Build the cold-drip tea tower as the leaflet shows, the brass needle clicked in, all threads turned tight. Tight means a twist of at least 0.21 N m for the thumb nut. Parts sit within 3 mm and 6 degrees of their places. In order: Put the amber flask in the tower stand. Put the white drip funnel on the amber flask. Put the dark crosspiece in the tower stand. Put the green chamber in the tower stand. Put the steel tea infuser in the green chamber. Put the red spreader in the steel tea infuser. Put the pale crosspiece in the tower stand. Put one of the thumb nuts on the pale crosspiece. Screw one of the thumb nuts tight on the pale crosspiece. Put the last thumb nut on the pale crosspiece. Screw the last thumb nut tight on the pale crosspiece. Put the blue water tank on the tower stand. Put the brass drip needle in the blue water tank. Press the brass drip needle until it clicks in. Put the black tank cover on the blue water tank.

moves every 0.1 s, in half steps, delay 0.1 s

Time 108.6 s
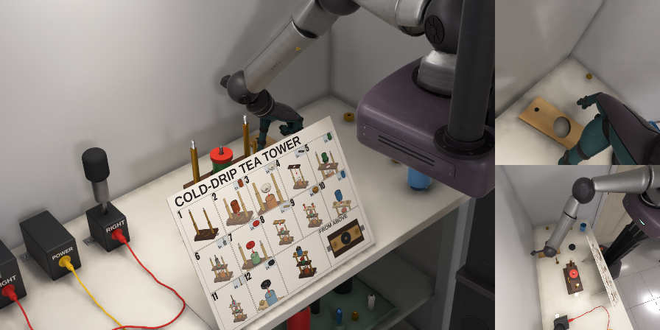C536 R508781661500600500578500563096t515488623i524606624m506606625r490540566l479539560e541663617

R501546496i500487500m500488500
R500544498i500496500m500495500
R502532498m500499500
Ri500498500m500497500
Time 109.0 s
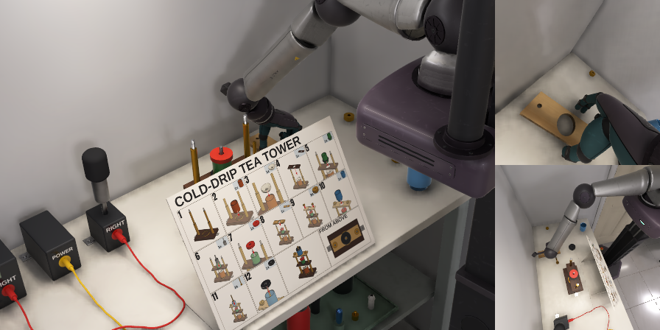C536 R507788660500600500578500563074t515504624i524593625m506593625r490540566l479539560e540671615

R500506500
hold
hold
R502500498
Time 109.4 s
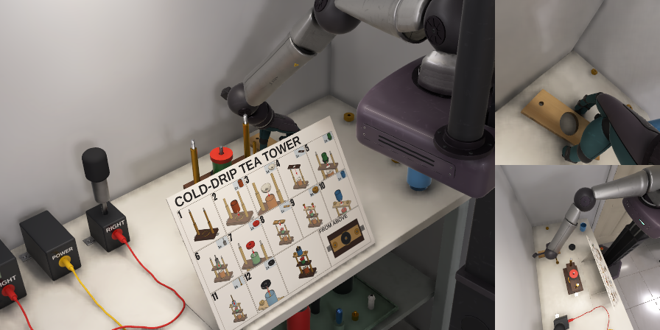C536 R507790661500600500578500563072t515504624i524590625m506591625r490540566l479539560e540672614

hold
Rm501499500
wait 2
Rt500506500i500494500m500495500
hold
R500500498500500500500t500506500i500494500m500495500
Rt500506500i500494500m500495500
